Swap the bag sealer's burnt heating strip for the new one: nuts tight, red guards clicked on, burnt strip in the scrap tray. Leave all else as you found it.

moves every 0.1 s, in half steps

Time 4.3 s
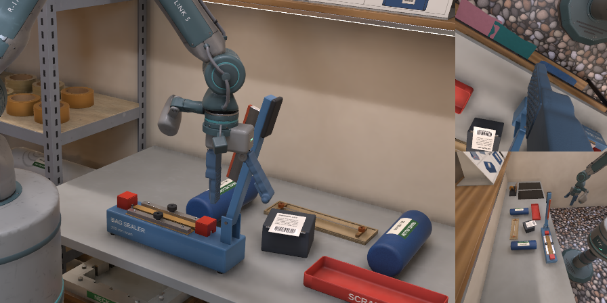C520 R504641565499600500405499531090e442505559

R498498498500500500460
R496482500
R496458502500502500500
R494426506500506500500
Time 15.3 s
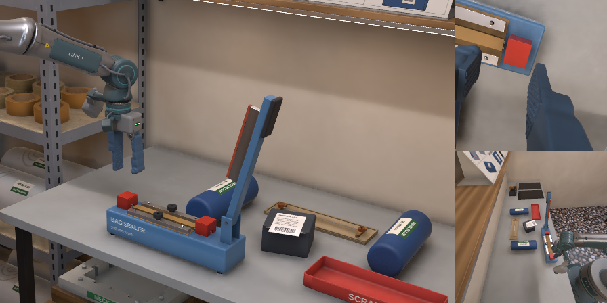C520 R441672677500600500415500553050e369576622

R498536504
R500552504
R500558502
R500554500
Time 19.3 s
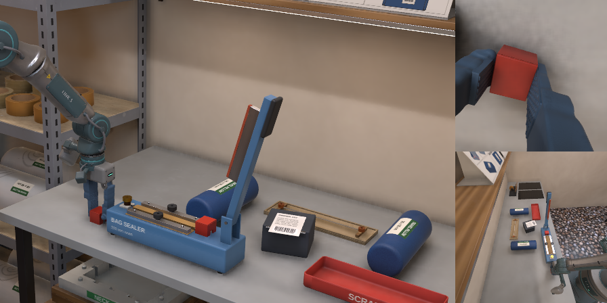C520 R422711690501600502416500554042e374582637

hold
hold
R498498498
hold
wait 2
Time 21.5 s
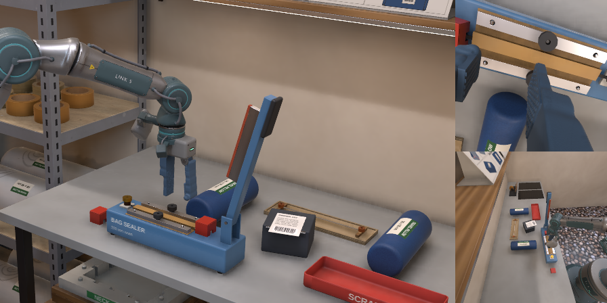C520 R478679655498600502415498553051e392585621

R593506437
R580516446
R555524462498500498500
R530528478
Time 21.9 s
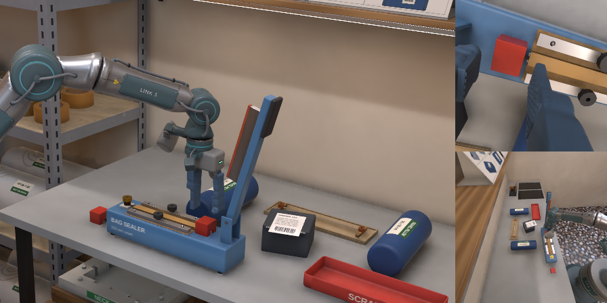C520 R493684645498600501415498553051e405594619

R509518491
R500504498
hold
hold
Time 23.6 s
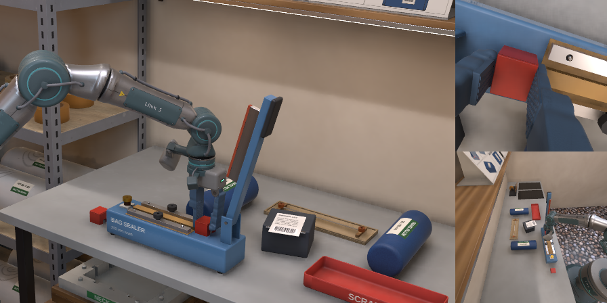C520 R494694644500600500415500553034e408597620

R496482498
R496466498
R498458500
R498458504
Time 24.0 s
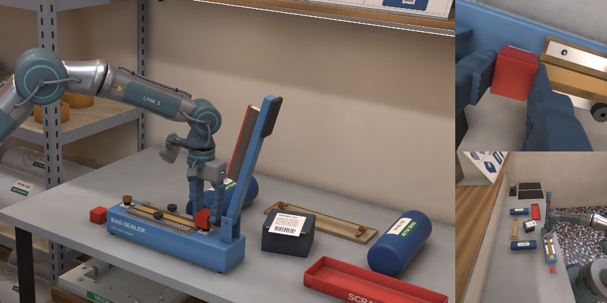C520 R494688644500600500415500553034e407596620

R488468525
R474478550
R466490578
R473494592
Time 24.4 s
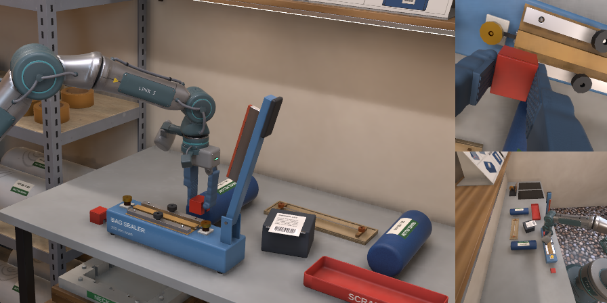C520 R489684657500600499415500553034e404594623

R516498577
R565504547
R589530512
R585558494
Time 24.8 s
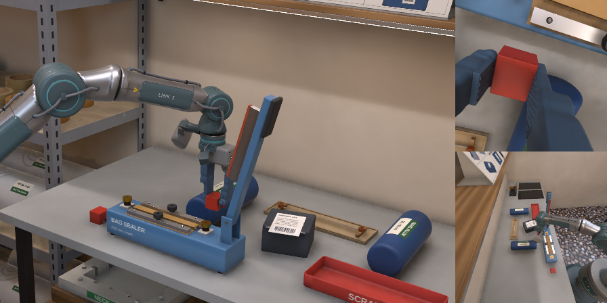C520 R502689666499600499415499553034e414606631

R559584490
R533594492
R514584495
R504562494
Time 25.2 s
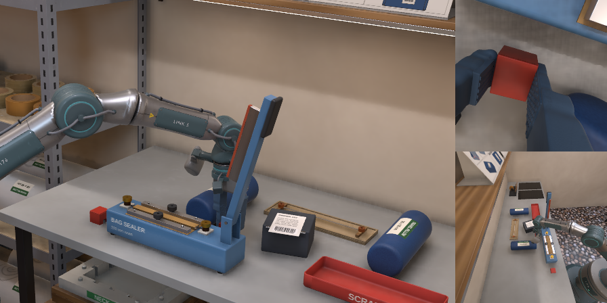C520 R509707665499600499415500553034e423618632

R500540496502502498500
R498522498
R498510498
hold
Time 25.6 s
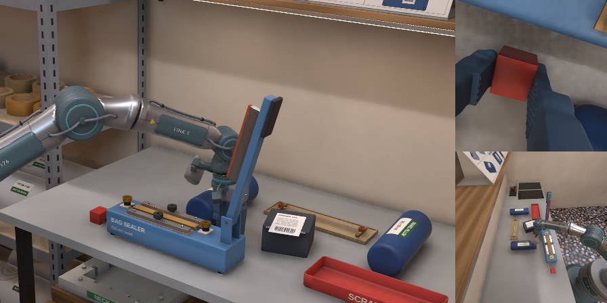C520 R509712664500600500416500554034e424619632

hold
R498498498500500500510
R498498498500500500503
hold
hold
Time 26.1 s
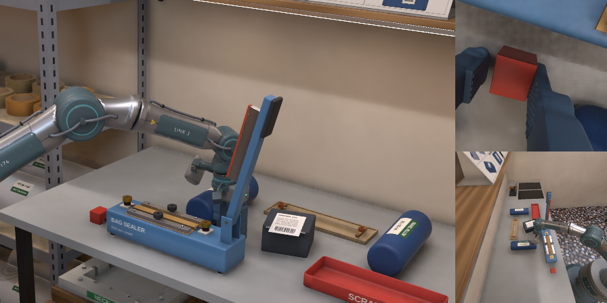C520 R509712664499600500416500554038e424620632

hold
hold
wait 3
R496472502500500500508
R494448502500504500500
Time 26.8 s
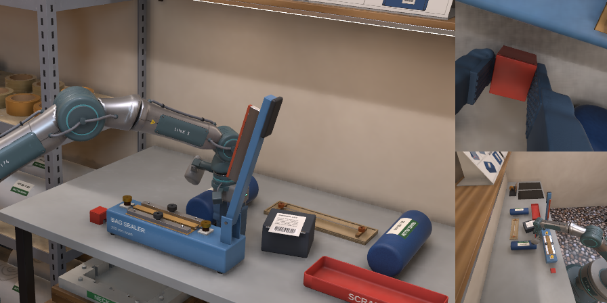C520 R509710665499600500416499554037e424619632

R492440499500524498500
R492448497500550496500
R486446495500576496492
R476442492502592496500
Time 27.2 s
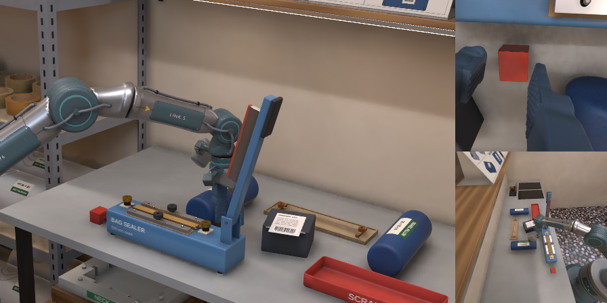C520 R508699664501600500438501578045e420613631

R463442487502600494500
R451448482504604494500
R441458482504604494500
R437468479506604496500
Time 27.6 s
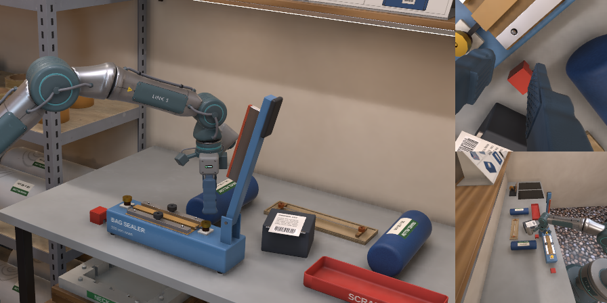C520 R499689661505600500508500600038e409600628

R435476479506604496500
R433482477506606496500
R431486477508604495500
R431490477508602495500
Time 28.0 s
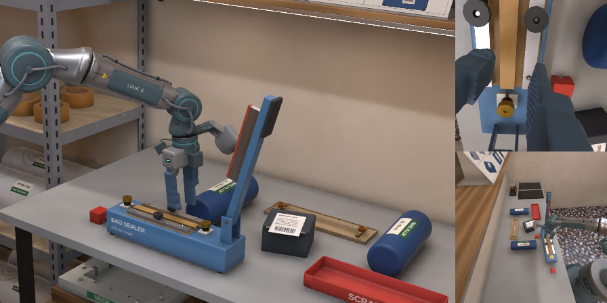C520 R485686657508600500575494566037e397589623

R435494477508596497500
R445500482508586497500
R459504485506566498500
R471506490504546500500
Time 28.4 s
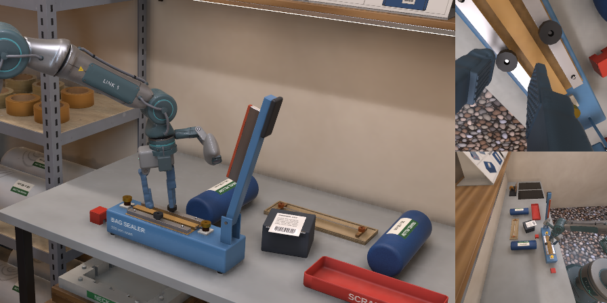C520 R474686653511599500599489510038e387582620

R484504495502524500500
hold
hold
hold
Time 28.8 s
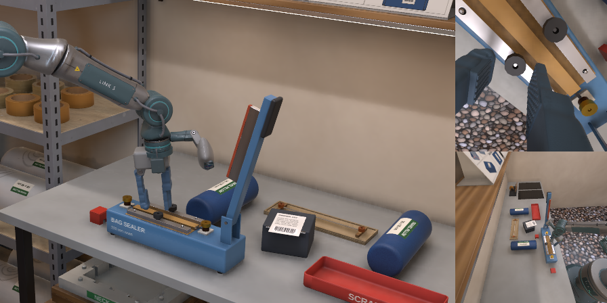C520 R472687652511599500599489499037e386582619

R498508498
R498518498
R496530498
R494532498
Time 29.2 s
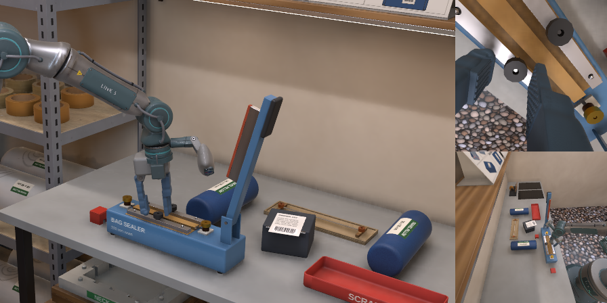C520 R472691652511599499599489499037e387582620

R494522498
R494504500500500498462
R494496500
hold
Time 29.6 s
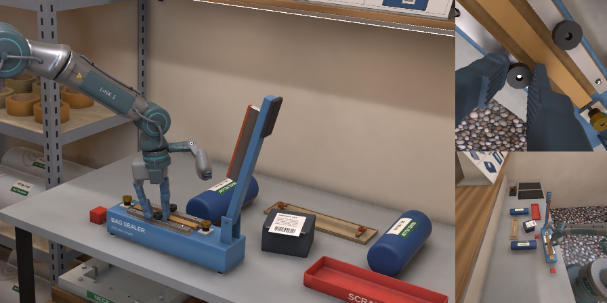C520 R471693652512599499599488499023e387583620

hold
hold
hold
R498496504500450502500
R495496510500402502500
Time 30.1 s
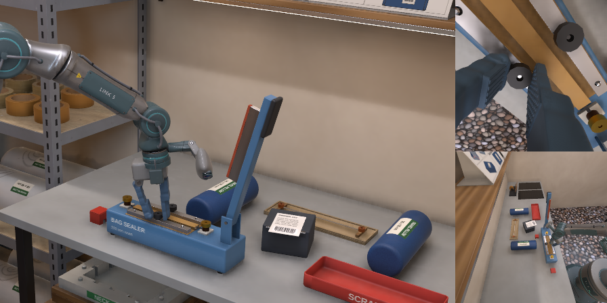C520 R471693652511599501599489512023e387582620

R493496512500382500500
R491496509502382500500
R489496509502380500500
R487496507502380500500
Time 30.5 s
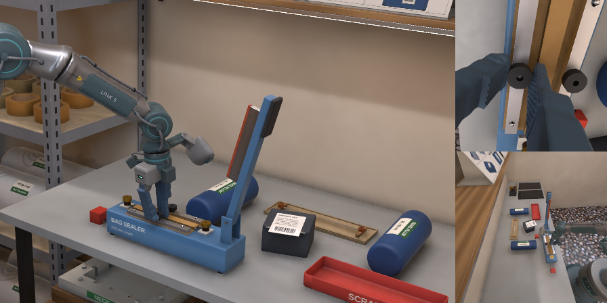C520 R470693655506599510555489583023e388583619

R486496503502380500500
R484496501502380500500
R484496497502382500500
R484496495502382500500
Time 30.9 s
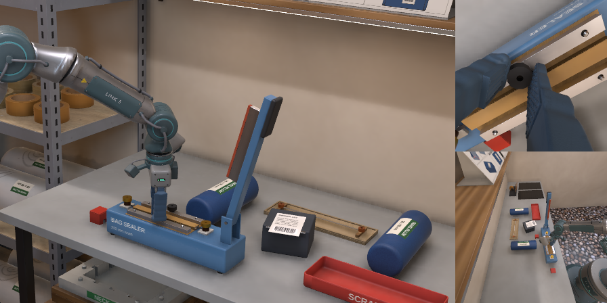C520 R467693655496599511472488595023e391584619

R486496493500380500500
R487496489500380502500
R491496487500380502500
R493498485500382500500
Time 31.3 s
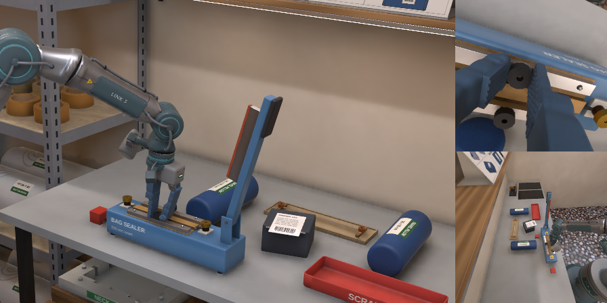C520 R465693653488599505409487539023e393586620

R495498486500382500500
R497496486500380500500
R501498486500380500500
R503498486498382500500
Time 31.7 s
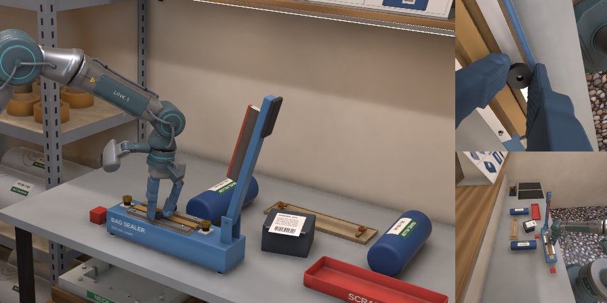C520 R465693651488599495412487455023e394586622

R507498488498382500500
R509498491500382500500
R511498493500380500500
R510498495500388498500
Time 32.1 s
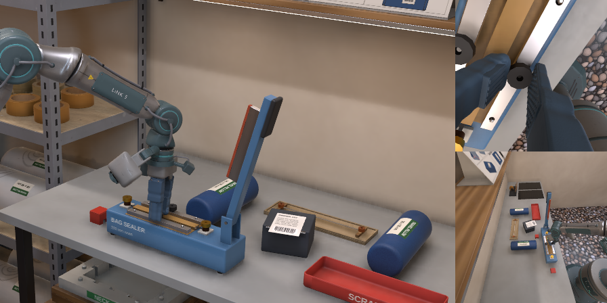C520 R467693649496599489477488403023e392586623

R506498496500430498500
R500498498500474500500
hold
hold
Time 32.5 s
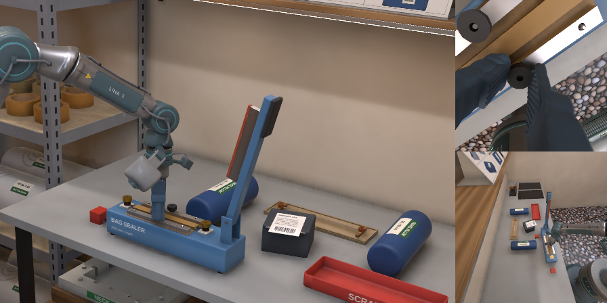C520 R468693649500599488509488401023e391585623

R498498498498500500510
hold
hold
R498498498500502498500
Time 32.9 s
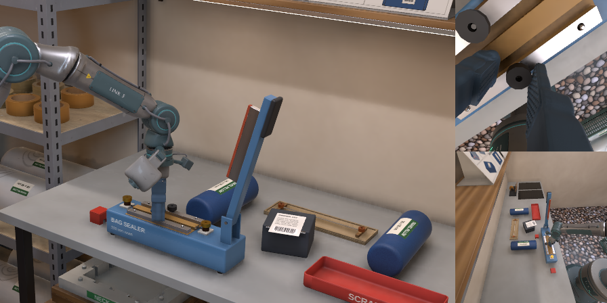C520 R468693649499599488509488401033e391585623

R496496500500510498500
R490496497500550500500
R484496495500592500500
R484498499500616500500
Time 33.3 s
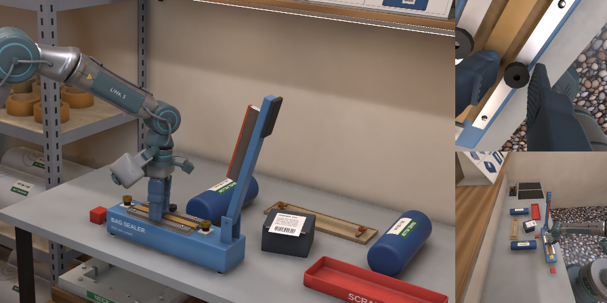C520 R466693648495599489464487407033e392585622

R483498507500620500500
R485498513500622500500
R487496513500622500500
R491496513502622500500
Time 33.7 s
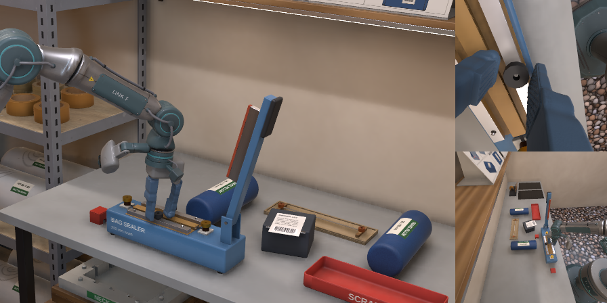C520 R464693651488599496406487470033e393586622

R495498516502620500500
R501498516502620500500
R503496516500620500500
R507496513500620500500
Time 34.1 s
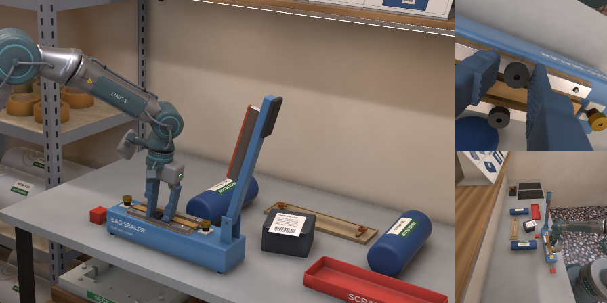C520 R465693654489599506417487554033e393586621

R509496511502620500500
R513498509502622498500
R514498505500622498500
R514498501500620498500
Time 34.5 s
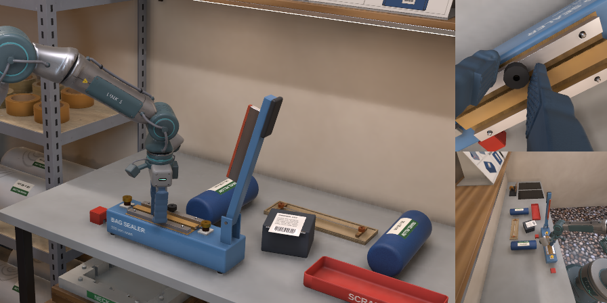C520 R468693656497599512489488599033e391584619

R516496497500620498500
R515496493500620498500
R513496491500620498500
R509496489498620498500
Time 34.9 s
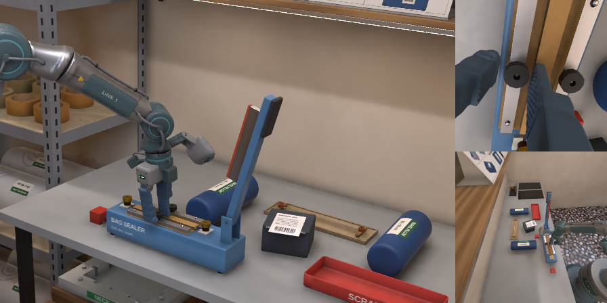C520 R471693655507599509569489571033e389583619

R507496486498622500500
R503498484500622500500
R501498482500620498500
R497496482498620498500
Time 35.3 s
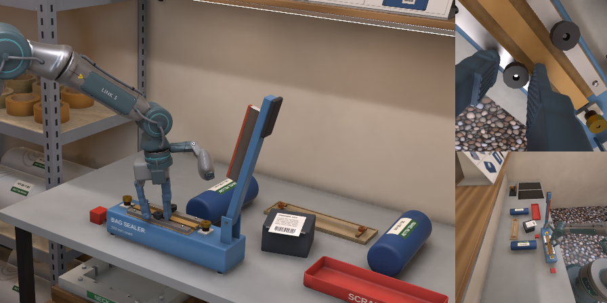C520 R472693652511599500599489492033e388583620

R493496483498616500500
R491498487498594500500
R490498493498564500467
R492496497498532500500
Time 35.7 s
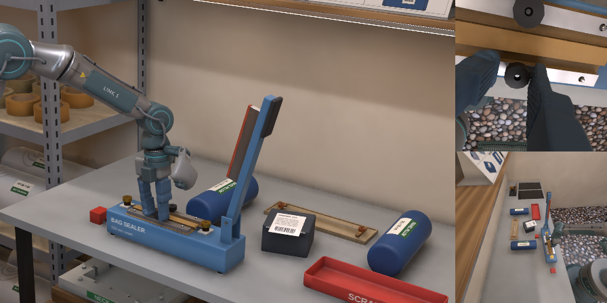C520 R471693650509599492577488437033e388583621

hold
hold
hold
hold
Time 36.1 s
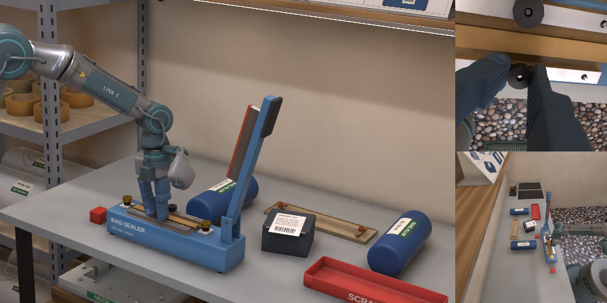C520 R470693650508599491576488436023e388583622

R500498498502492500500
R502498502502452500500
R504496506500410500500
R503496510500388500500
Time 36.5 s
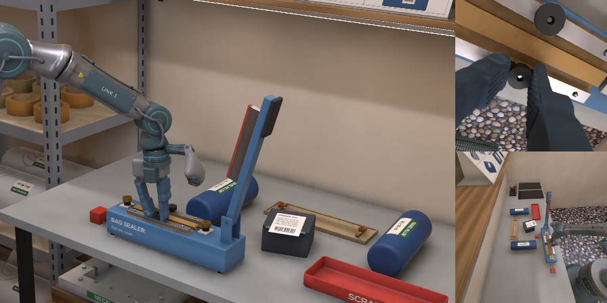C520 R471693651511599496596489473023e388583621

R501496512500382500500
R497496512502382500500
R495496512502382500500
R493496510502384500500
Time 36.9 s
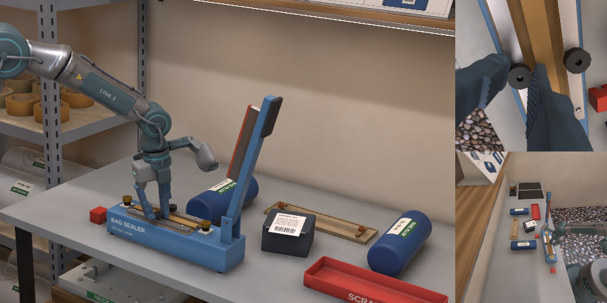C520 R471693654509599506584489554022e387582619

R491496509502384498500
R489496507502384498500
R488496505502384500500
R486496503502384500500
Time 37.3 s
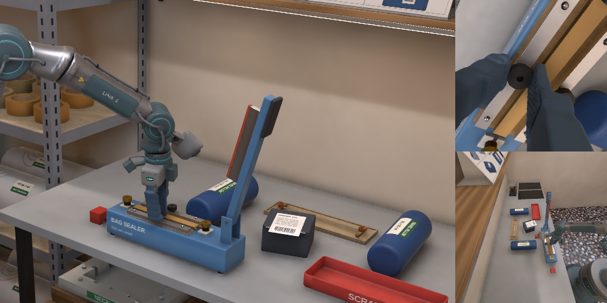C520 R469693655501599511515489598022e389583619

R486496499502384500500
R486496497502384500500
R486496495502384500500
R486496493502384500500
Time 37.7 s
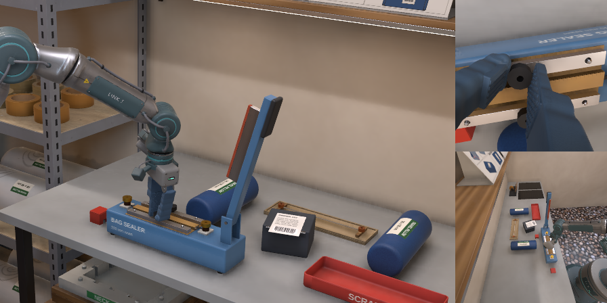C520 R466693654492599509437488576022e391585619

R489496489500384502500
R491496487500384502500
R493496487500384502500
R495496486500384500500
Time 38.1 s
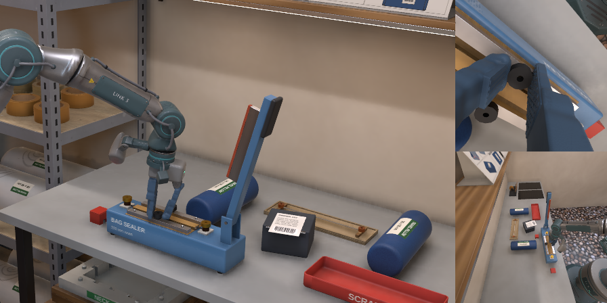C520 R465693652487599501401487503022e393586621

R499496486500384500500
R501496486500384500500
R503498488498386500500
R505498488498386500500
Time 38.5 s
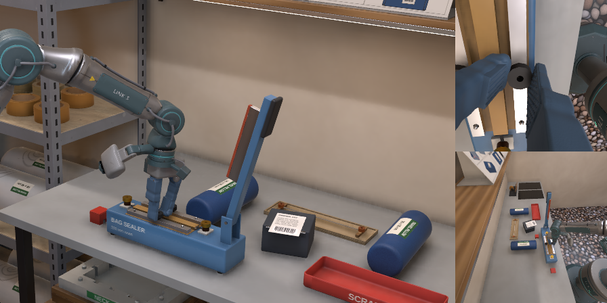C520 R466693650491599492432488428022e393586622

R507498490500384500500
R509498493500384500500
R508498495500392500500
R504498496500432500500
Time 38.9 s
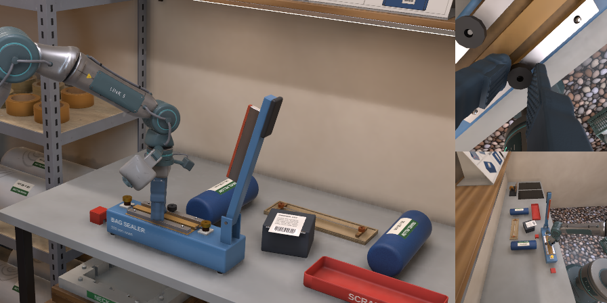C520 R468693649499599488504488401022e391585623

hold
hold
hold
R498498498500500500510
hold
